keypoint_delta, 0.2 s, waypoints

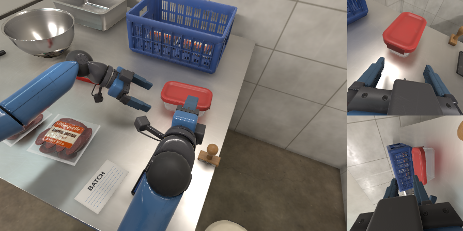R 70 400 365, 25 26 93, -7 97 -25, 36. L -56 504 504, 84 55 2, 2 0 -100, 94. Camera 1358, 5 76 64, 100 -7 0

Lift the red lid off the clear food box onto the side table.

R500516500 L500500500501499501501499501
